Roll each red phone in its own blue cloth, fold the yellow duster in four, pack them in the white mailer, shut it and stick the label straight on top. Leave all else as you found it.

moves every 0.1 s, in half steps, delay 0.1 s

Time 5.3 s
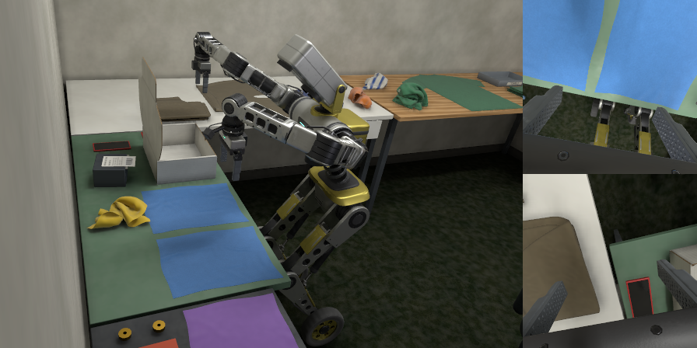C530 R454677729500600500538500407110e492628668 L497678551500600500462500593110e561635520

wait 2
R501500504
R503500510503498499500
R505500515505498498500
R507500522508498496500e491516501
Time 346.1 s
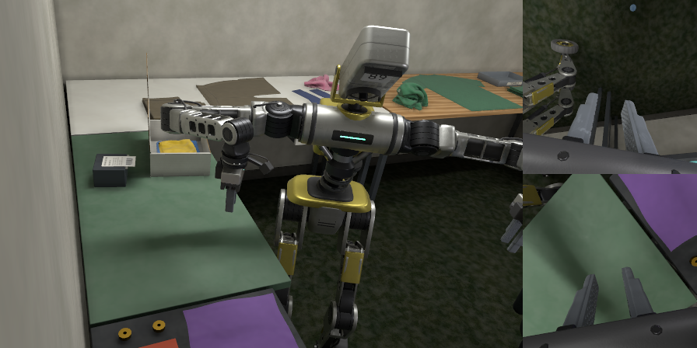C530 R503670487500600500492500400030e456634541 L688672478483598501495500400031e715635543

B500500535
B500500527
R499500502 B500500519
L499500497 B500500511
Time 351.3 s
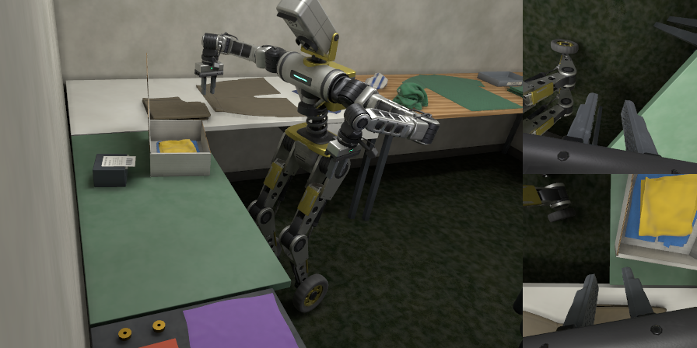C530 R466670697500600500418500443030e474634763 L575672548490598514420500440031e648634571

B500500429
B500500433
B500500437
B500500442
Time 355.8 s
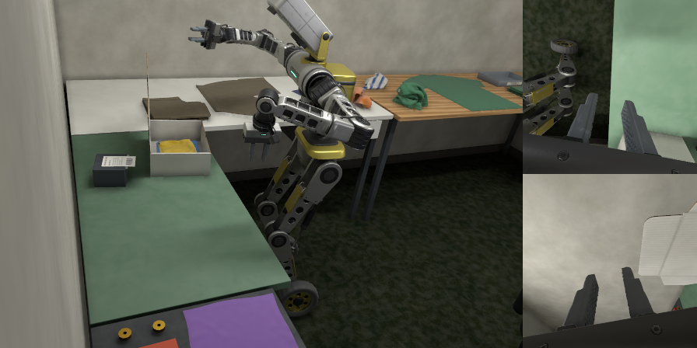C530 R441613703430493429490600499030e520633800 L519672562497598517402500480031e591635551

R461572526471522422500e484502492
R476574519474520423500
R492574512477516426500
R506570506481514429500
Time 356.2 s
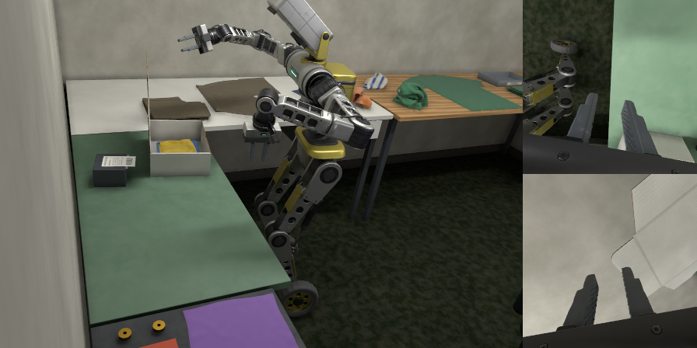C530 R432628709423523440545585474030e517633798 L519672562497598517402500480031e591635551

R517566506486512433500
R526560505488510438500
R532552505492508444500
R535546508495504447500
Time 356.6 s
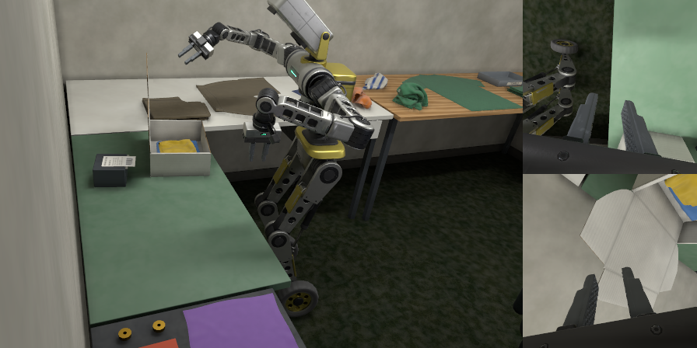C530 R434641710434549442574554460030e514633796 L519672562497598517402500480031e591635551

R539538510498502453500
R538532512500500460500
R538526513501500466500
R533522516502498471500
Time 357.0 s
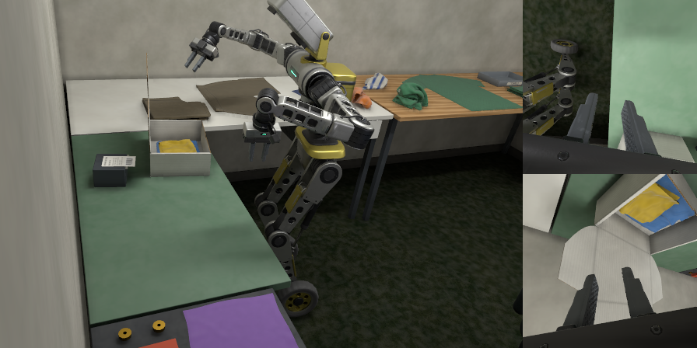C530 R444652712457569442588518456030e514633796 L519672562497598517402500480031e591635551

R529516513501498475500
R524510511500498481500
R518506509501498485500
R511504506501498492500
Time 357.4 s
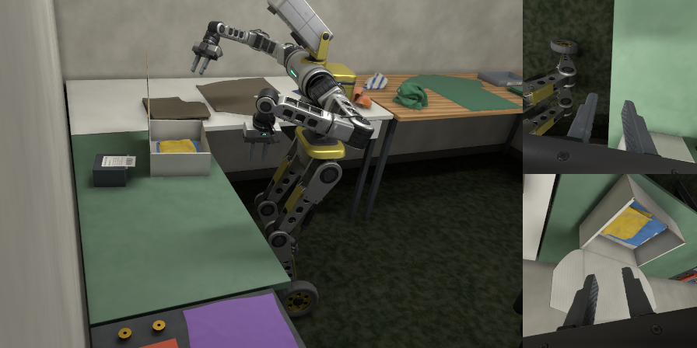C530 R450655715472576442590501457030e514633796 L519672562497598517402500480031e591635551

R506502502
R502500501501500498500
hold
hold
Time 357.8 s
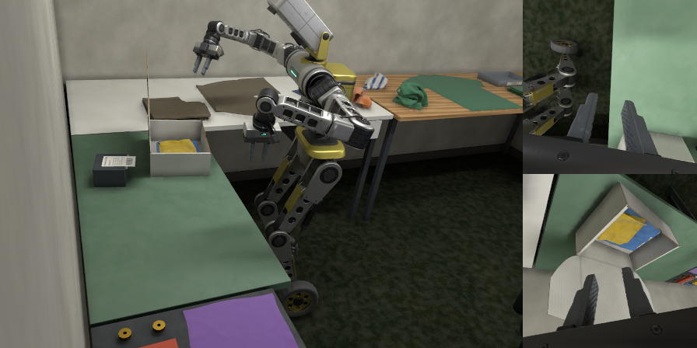C530 R452656716475578442591497458030e515633796 L519672562497598517402500480031e591635551

hold
hold
L496498505502500501500
L489496513507498505500
L481492523509498510500
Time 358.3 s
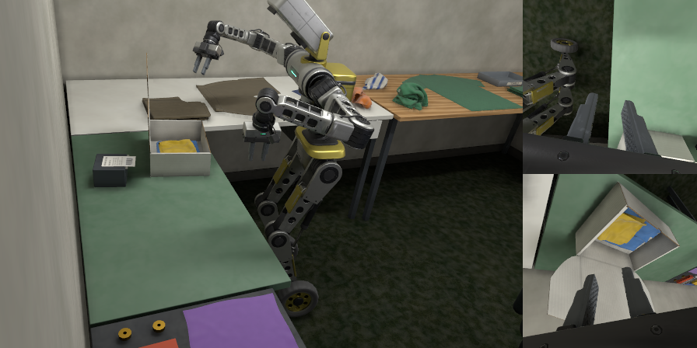C530 R452656716475578442591497458030e514633796 L518672562496598518402500480031e590635551

L473488533515496512500
L466484543521494514500
L458478553526492518500
L454468562529490519500
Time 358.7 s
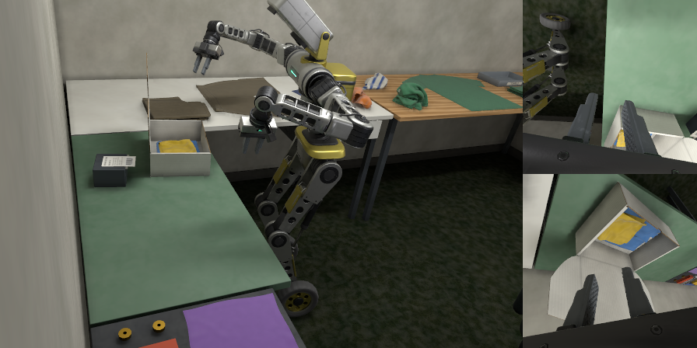C530 R452656716475578442591497458030e514633796 L512669570486594530403493476031e590634551

L449458571535490521500
L445446576541486521500
L444436580548484519500
L443424584555482518500
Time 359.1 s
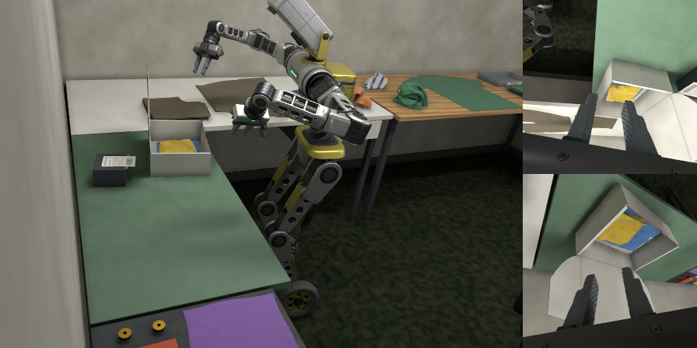C530 R452656716475578442591497458030e514633796 L500659586469579552407488464031e588631551

L441410581560478515500
L443398575566474511500
L442388567572472507500
L441382551578470502500
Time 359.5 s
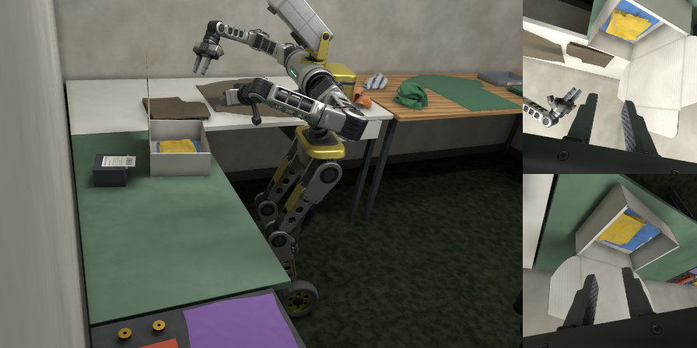C530 R452656716475578442591497458030e514633796 L488638603452546575416501446031e584628550

L442384537582468495500
L441388517585468488500e480502497
L439396498587466482500e475510498
L438414478590466475500e475508498
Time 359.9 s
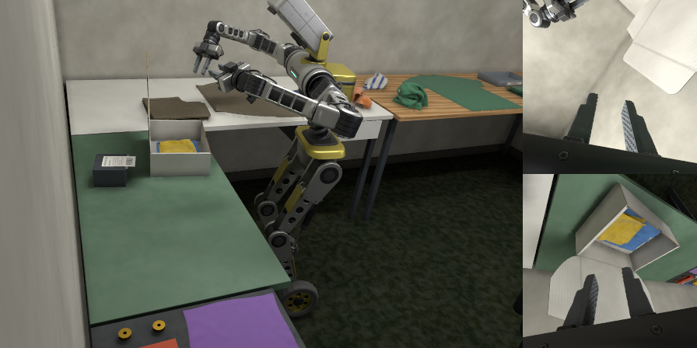C530 R452656716475578442591497458030e514634796 L477616610437507577429536439031e580627550

L437434463591466466500
L437462450591466460500
L440490442588466455500
L446520438583468451500
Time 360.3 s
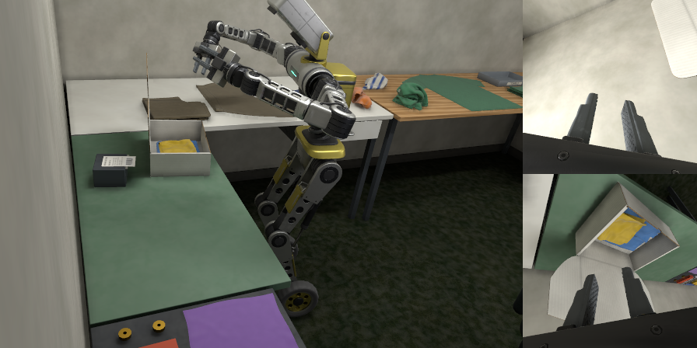C530 R452656716475578442591497458030e514633796 L463602603418480553458584466031e575628550

L457542442578470447500e483508500
L468562448573472445500e485510501
L481578459565474442500e489506500
L492586469559476442500e489506500
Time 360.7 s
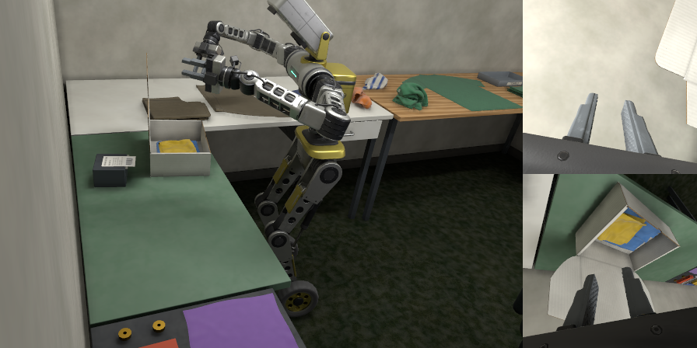C530 R452656716475578442591497458030e514633796 L452613590402498521503597524031e571629550

L506590483554480443500e489508500
L517592495550484443500e494508500
L528586506545488444500e496504501
L535578515540492446500e496504501
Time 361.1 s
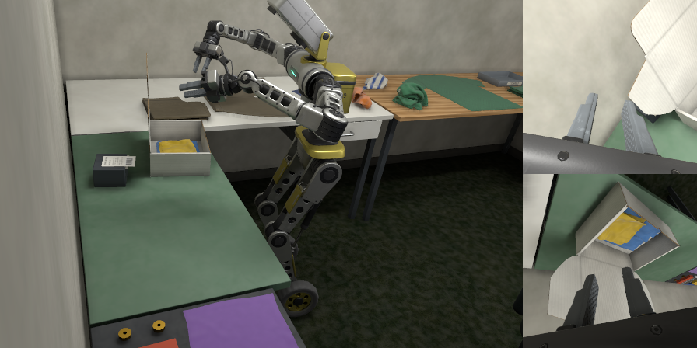C530 R452656716475578442591497458030e514633796 L454632587407534513535571561031e569631550

L541572523535496449500e496506499
L545562529532498452500e496504501
L549552530529500455500e496504501
L549542530523502459500e496504499
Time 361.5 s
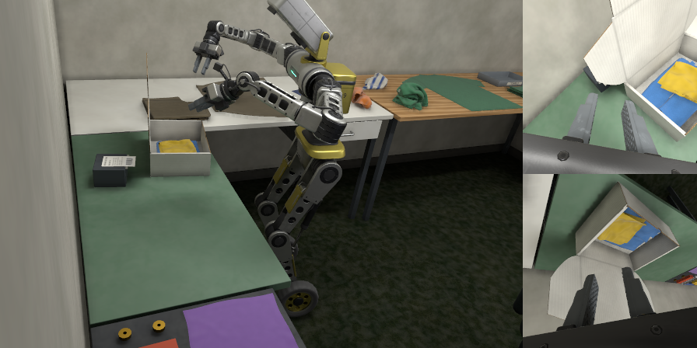C530 R452656716475578442591497458030e514633796 L464647592425561523553536577031e569632550

L547532529521504465500e496502501
L541526527518504468500e497504501
L537520522514504473500e497504501
L531514520512504479500e500502500
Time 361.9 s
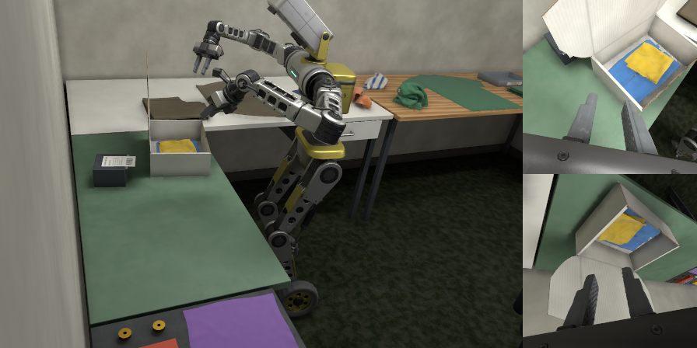C530 R452656716475578442591497458030e514633796 L474654598443575535561509579031e568633550

L524508515510502484500e500500500
L517506510506502489500e497500501
L509502505502502494500e500502500
hold
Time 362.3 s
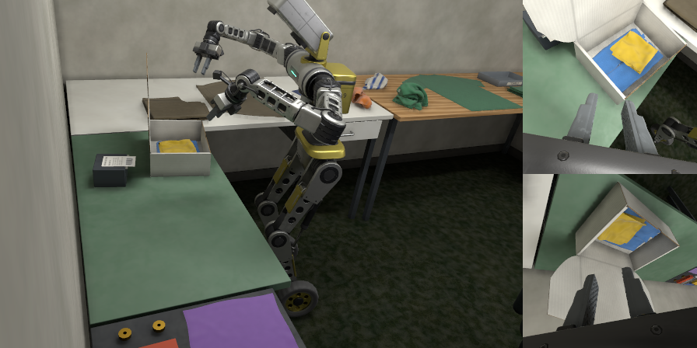C530 R452656716475578442591497458030e514633796 L479656601452578541563498578031e568633550

hold
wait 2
R489500496 L486500497
R473500492500500500505 L473500492500500500504
R451500489 L453500488
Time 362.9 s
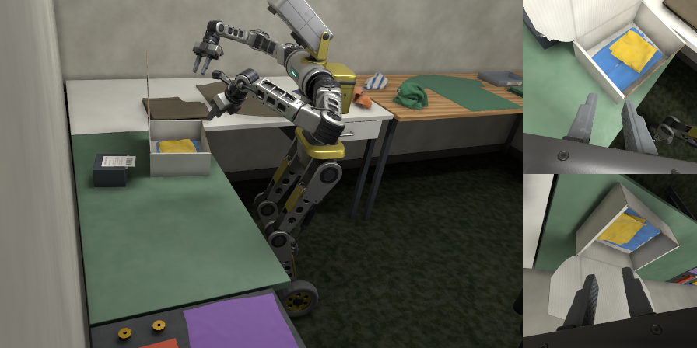C530 R451656715475578442591497458030e514633796 L478656601452578541563498578031e567633551

R435500485500500500504 L438500484500500500504
R428498483 L428500483
R428498483500500500504 L426498482500500500504
R427498485e455494454 L428498483
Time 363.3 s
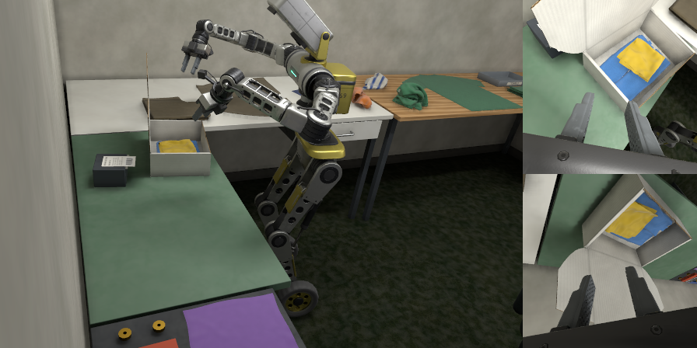C530 R438656712476578442591497458039e504634788 L465656598453578541563497578039e556634553

R427498485499502502503e457492453 L428498483500500500503
R427498485e456496446 L428498481
R428500483e457494442 L428500481499498502500
R434502483 L433502485
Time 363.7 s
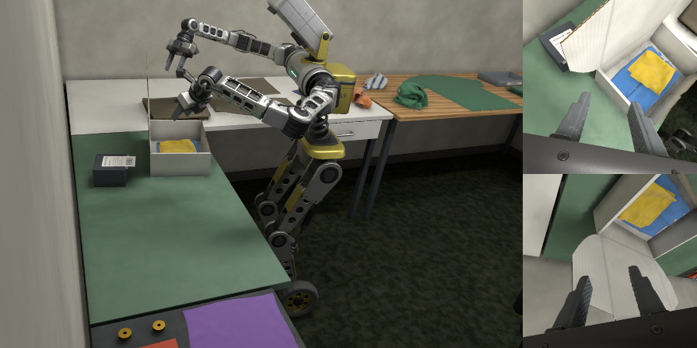C530 R422655709476578442591497458046e494633777 L449655594453578542563497577046e542634558

R442504484 L440504489
R454508486 L451506493
R463512485502500501503 L460510499500500500503
R467512484 L464512500
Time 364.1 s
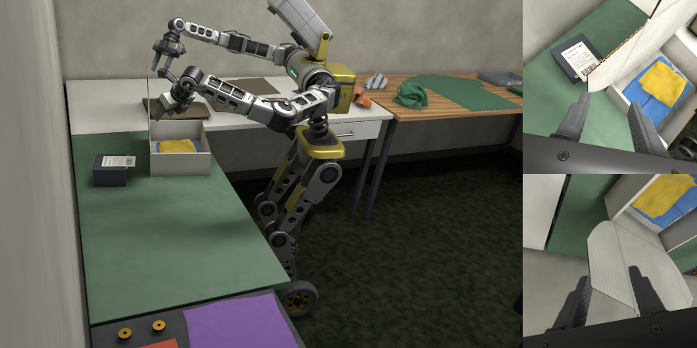C530 R409656705476578442591497458046e487632765 L436656591453578541563497578046e531633566

R470514483 L468514501
R478516484 L473516503
R486516485 L480518508
R491518484 L483518511
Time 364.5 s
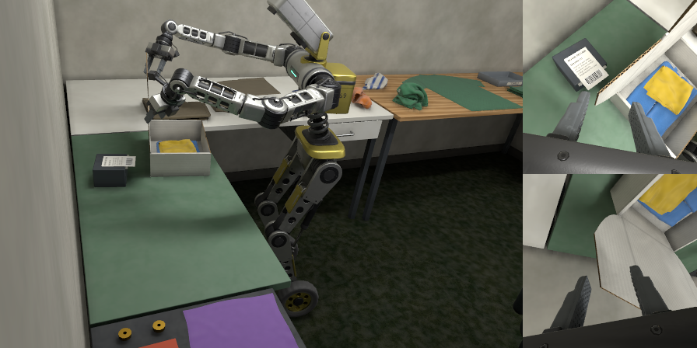C530 R403659702476578442591497458049e483632756 L429659592453578541563497578049e525634571

R493520485 L486518510
R493520485 L488520511
R495518485 L490518509
R496512488 L490514509
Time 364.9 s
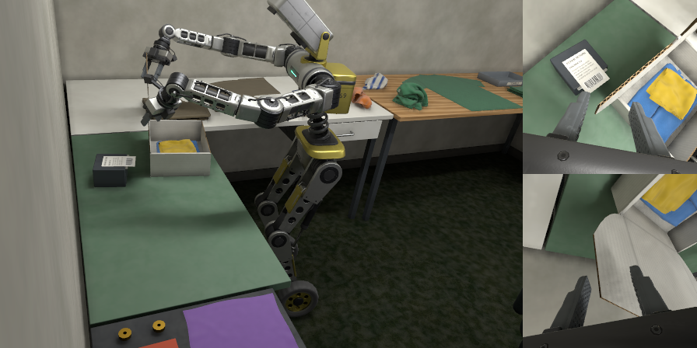C530 R401663699476578442591497458049e482633753 L426663594453578541563497578049e522635574

R496508492 L494508506
L497504503
R501502498 L500502500
hold
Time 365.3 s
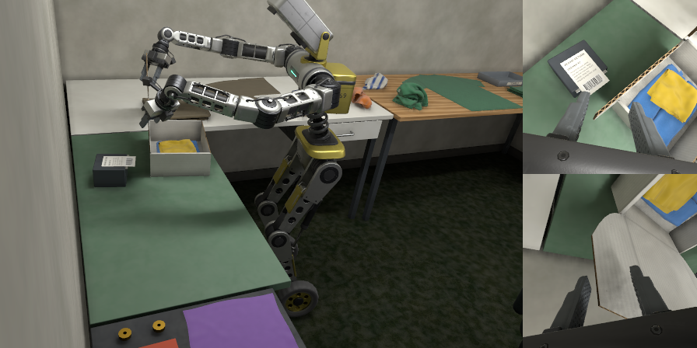C530 R401665697475578442591498458049e482634751 L424665595453578541563497578049e521636575

hold
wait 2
R500500500500500500497 L498500499500500500497
hold
R504500501500500500497 L502500501500500500497
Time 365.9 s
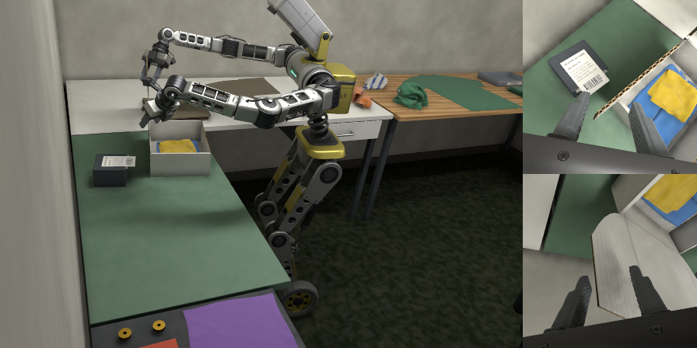C530 R401666697475578442591498458046e482634751 L424666595453578541563497578047e521636575

R508500503 L506498502499500502497
R513498505499502502497 L512500502499498502497
R518498504499504502500 L520500505500496500497e523498476
R522500504500504500497 L523500508500496500497
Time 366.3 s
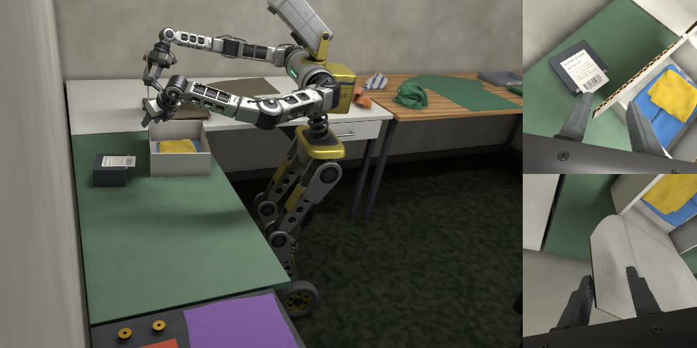C530 R402665697475578443590498457040e483635754 L426665595452578541562498578041e523637573

R525500501500504500500 L522498510499496502497
R524500498499506502497 L521500512500494500497
R525500496500508500500e514496533 L521500514500492500497
R525500494500508500497 L519500517500490500497
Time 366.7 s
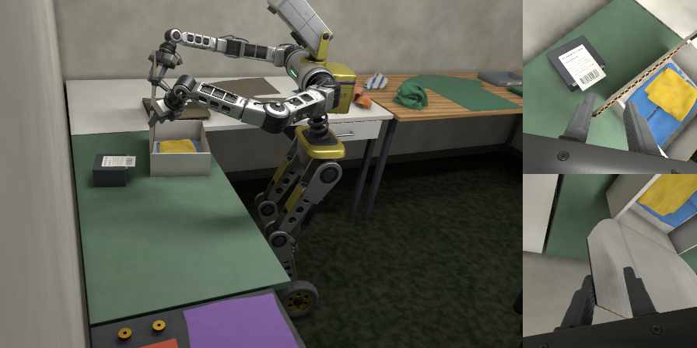C530 R407665698471578444589499454034e486637762 L430665597450578538559499581035e528637568

R524498492497508501500 L519498519499492502497
R524500492499510502497 L517498519499492502497
R525500490500510500500 L516500521502492501497
R521500488500508500497 L514502520502492501497
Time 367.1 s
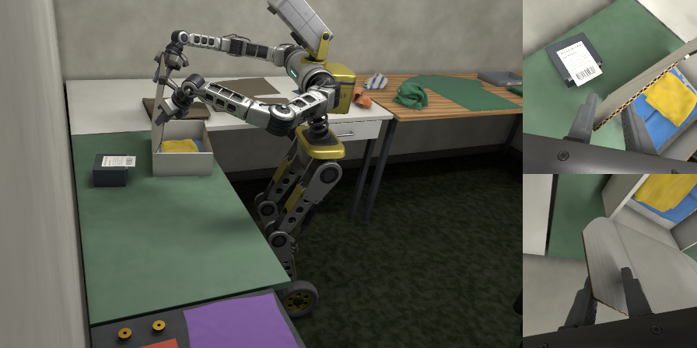C530 R413665696467577446585500447028e488636768 L434665601446577534553500585030e532637565

R517500489498508499500 L510500519500492500497
R509500493498504499497 L506500513500494500497
R503500497 L500500506500498500497
R501500498500500500497 L499500502500500500497
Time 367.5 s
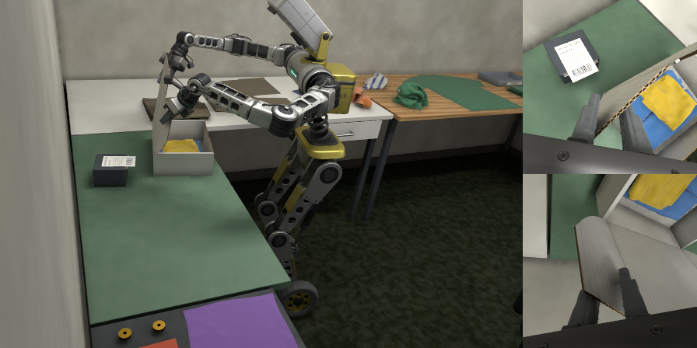C530 R416665695464577447582499443024e490636770 L437665604444577531548499588025e534637563

hold
R498500499499502502497 L498500499500500500497
hold
R498500499500500500497 L499500497500498500497
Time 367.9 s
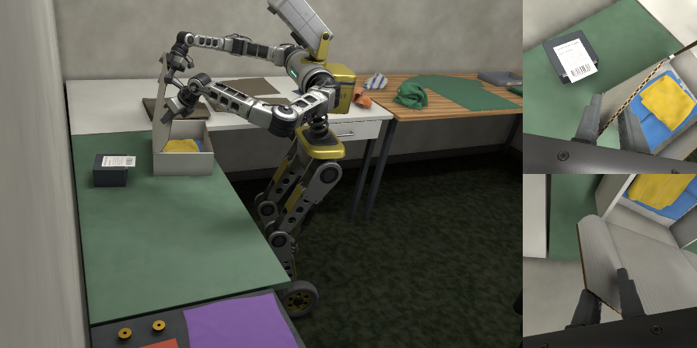C530 R416665694464577447582499443019e490636770 L437665604445577532549499587021e534637564

hold
R497502501500502500497 L499502497499498502497
hold
R499502504502502501497 L499502496500498500497
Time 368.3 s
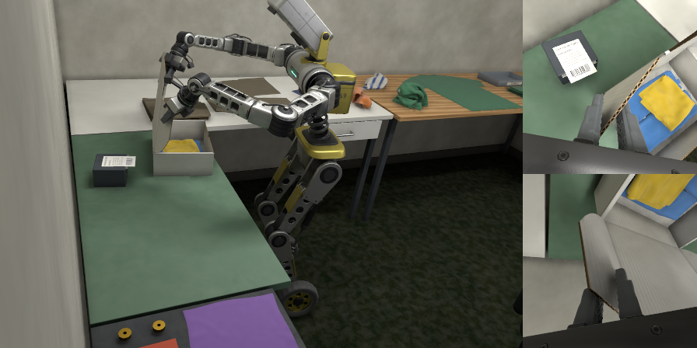C530 R416665694465577447583499444016e489636770 L437665605445577532549499587018e534637564

hold
R497502503502502501495 L499502496498498499494
R500500500501504503500 L502502501497498501500
R503500499501506504497 L506500500497496503496
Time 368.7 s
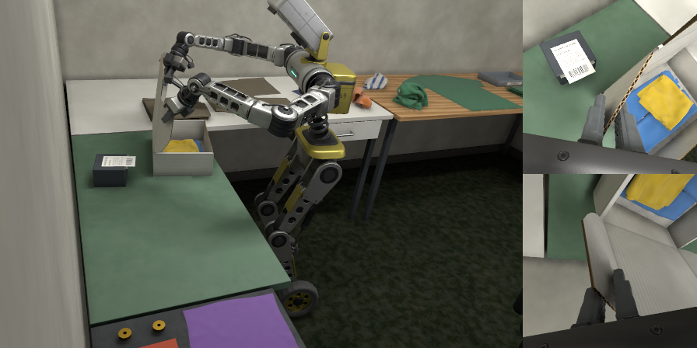C530 R417665694465577446583499444011e489636770 L437665605445577533550499587013e534637564

R505500498501506504500 L507500505498496506500
R504500499500504506497 L504500501498494506497
R503500497500504506500 L503498503498496506500
R501500503498506506500 L501500503498496506497
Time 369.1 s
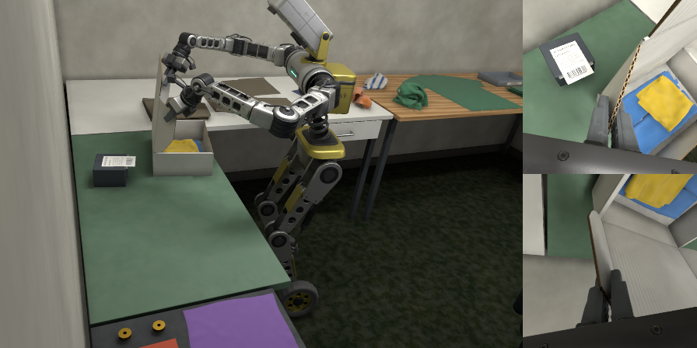C530 R418665692462576447582501443005e490636771 L438665607442575532549501587006e535637563

R503498499498504506497 L501498503498494506500
R504498499499504504500 L501498504501494504500
R503498499497506503500 L501498504502496505500
R503498497495504502500 L502498505504496506500
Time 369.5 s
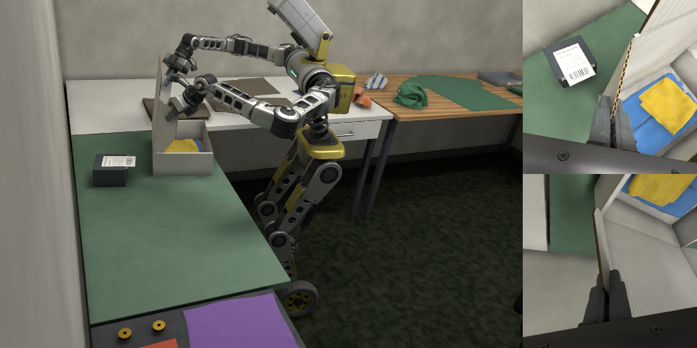C530 R419665692458574448581505441002e491636772 L439665608439574528547505588003e536637562

R502498494495502502500 L500496506504496506504
R502496494495502502504 L499496508
R503496492 L500496506e506494496
Le506494496
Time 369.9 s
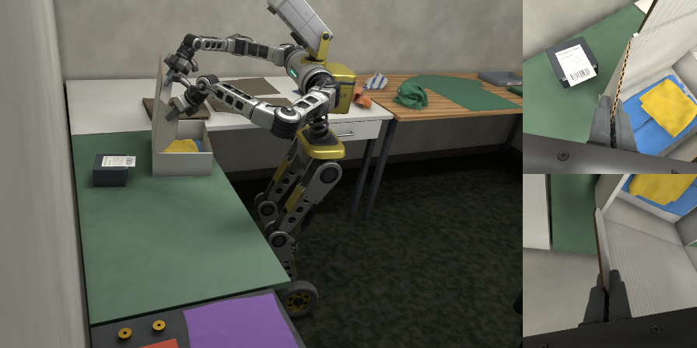C530 R419665692455574449579507439002e491636773 L439665608437573526545506589003e537638562

hold
hold
hold
hold
R504500495496508501500 L502500505503492503500
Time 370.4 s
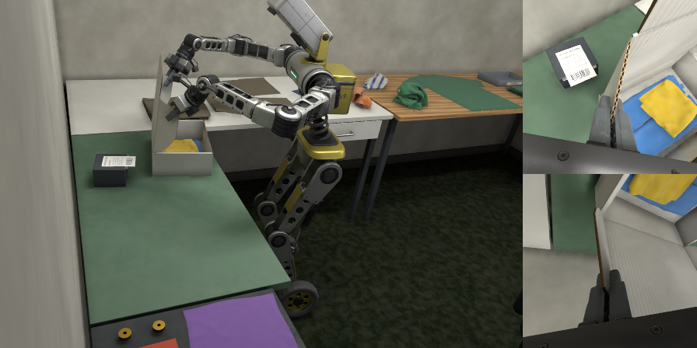C530 R419665692455573449579507439002e491637773 L439665608437573526545507589003e537636562

R506500494497518501500 L504500508501482503500
R509500493497524501500e501488503 L507500509504476501500
R511500493496526501500e500490500 L507500511504474501500
R512502491496528501500 L506502513504472501500
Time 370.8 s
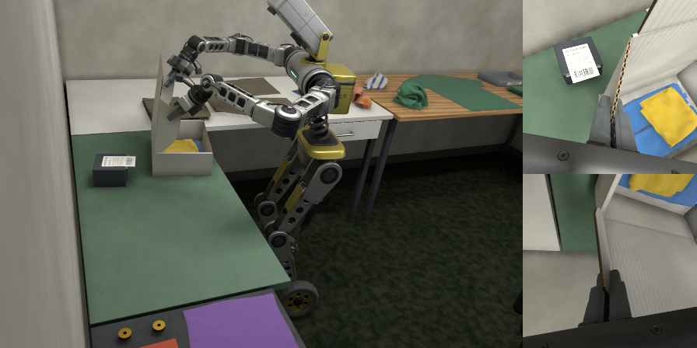C530 R421665690447572455569506428002e491635773 L440665610433572518532506595003e537636562

R512502491496530501500 L505502515504470501500
R510502489496532501500 L505502517504468501500
R510502489496532501500 L507502517503468503500
R510502489495530502500 L507502517504468506500
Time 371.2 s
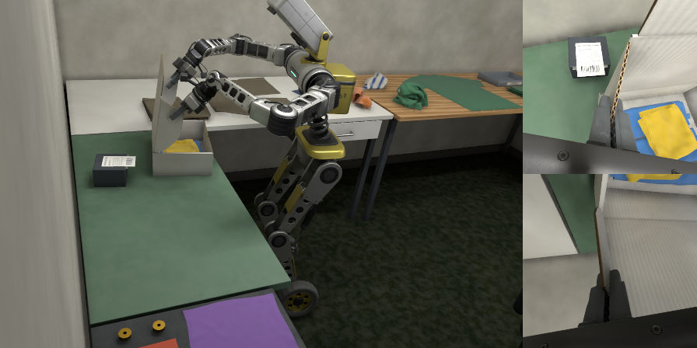C530 R423666689438571467550504414002e490635771 L441666613430571503508504600003e534636564

R512502489494530504500 L505502517504470506500
R512502489494528504500 L505502517504472508500
R512504489494526506500 L507504515504474508500
R516506491493520508500 L512506515502480511500
